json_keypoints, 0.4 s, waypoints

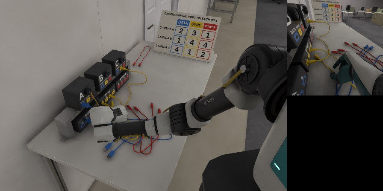R 339 -627 19, 21 -50 -84, -92 -40 0, 6, tips 15 31 124, 15 62 125, 6 44 75, -10 41 66, -21 39 60. Base. Camera 339 120 722, -15 -77 -62, -98 18 1
{"arm": {"points": [313.2, -567.0, 119.5, 350.9, -621.9, 18.9, 326.7, -632.4, 19.0], "thumb": [15.2, 31.3, 124.3], "index": [15.3, 61.7, 125.4], "middle": [6.3, 43.6, 74.5], "ring": [-9.8, 40.6, 66.1], "little": [-21.2, 38.8, 59.7]}, "base": [0.0, 0.0, 0.000]}

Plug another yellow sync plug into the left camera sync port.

{"arm": {"points": [313.4, -566.4, 112.9, 351.0, -621.5, 12.3, 327.3, -631.8, 12.4], "thumb": [14.9, 30.3, 124.6], "index": [15.3, 62.6, 125.6], "middle": [6.5, 43.4, 74.3], "ring": [-9.9, 40.8, 65.8], "little": [-21.5, 38.7, 58.9]}, "base": [-0.3, -0.3, 0.001]}
